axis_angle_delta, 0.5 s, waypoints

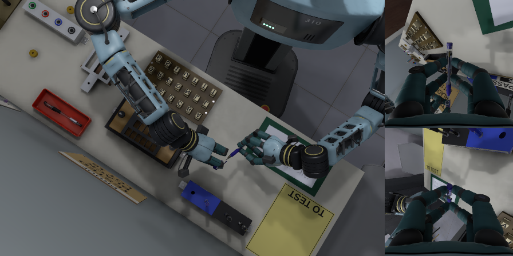R 476 -53 186, 9 67 -74, 0 -74 -67, 3, tips 18 -8 131, 19 11 131, -19 6 130, -19 -4 130. L 408 11 121, 0 -74 -67, 69 48 -53, 3, tips 19 10 130, 19 -9 130, -19 -9 131, -19 10 130. Base. Camera 525 -109 1186, -11 -4 -99, -32 95 -1

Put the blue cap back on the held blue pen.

right position: -0.3 0.1 -0.1; rotation: 0.68 -0.13 -0.72 0.4; gripper: 0.0; thumb: -0.1 2.1 -1.1; index: 0.3 -3.8 -2.8; middle: 0.0 -3.2 -2.4; ring: 0.0 3.2 -2.5
left position: 0.2 -0.2 0.2; rotation: -0.14 -0.80 -0.59 0.6; gripper: 0.0; thumb: 0.0 -2.2 -1.2; index: 0.0 3.3 -2.3; middle: 0.0 3.4 -2.4; ring: 0.0 -3.5 -2.6
base: 0.0 -0.1 0.0
